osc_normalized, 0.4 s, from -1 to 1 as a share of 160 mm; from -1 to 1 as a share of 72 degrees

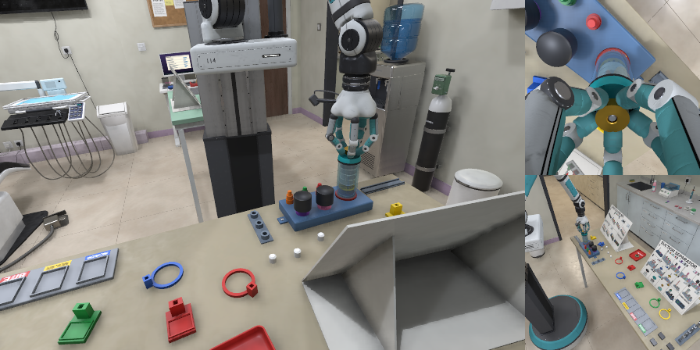R 456 282 1029, 0 0 -100, 0 100 0, 25, tips 0 -20 145, 19 -6 145, 13 16 145, -12 17 145, -20 -6 146. Base. Camera 1064 8 1319, -87 7 -48, 12 99 -7

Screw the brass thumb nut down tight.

[-0.001, -0.004, -0.002, -0.002, 0.002, -0.630, 0.88, 0.000, 0.000, 0.000, 0.000, 0.000, 0.000, 0.000, 0.000, 0.000, 0.000, 0.000, 0.000, 0.000, 0.000, 0.000, 0.000, 0.000, 0.000]
